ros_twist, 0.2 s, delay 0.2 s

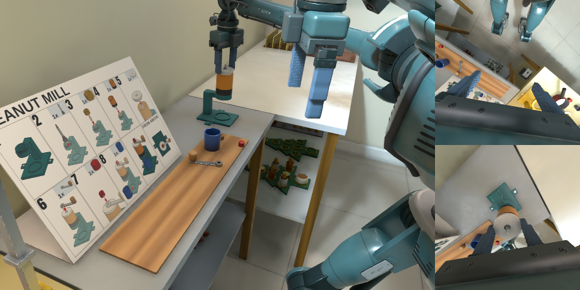R 416 -582 190, -1 0 -100, -71 -70 1, 53. L 318 -3 340, 0 0 -100, -1 100 0, 110. Base. Camera 460 464 523, -3 -86 -52, -100 0 5

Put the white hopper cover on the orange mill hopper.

right_twist: {linear: {x: 0.000, y: 0.000, z: -0.011}, angular: {x: 0.00, y: 0.00, z: 0.00}}
right_gripper: {position: 0.046}
left_twist: {linear: {x: 0.000, y: 0.000, z: 0.000}, angular: {x: 0.00, y: 0.00, z: 0.00}}
left_gripper: {position: 0.110}
cmd_vel: {linear: {x: 0.000, y: 0.000}, angular: {z: 0.00}}
